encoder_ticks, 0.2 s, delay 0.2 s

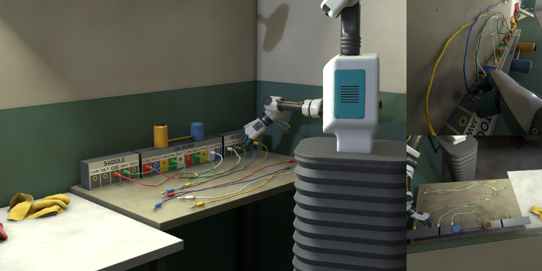R joints 15 59 66 86 -54 -111, 484 -639 874, 53 -44 -73, 45 87 -20, 0, tips 16 37 124, 17 59 127, 7 45 63, -10 43 56, -22 42 51. Torso joints 360. Base. Camera -96 1880 1442, 29 -94 -20, -95 -30 -1
2223,2719,2802,3022,1428,787,0,16,37,124,17,59,127,7,45,63,-10,43,56,-22,42,51,360,0,0,2048

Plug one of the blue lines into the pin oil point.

2305,2686,2728,2982,1381,743,0,22,77,100,25,15,97,7,45,63,-10,43,56,-22,41,52,360,0,0,2048
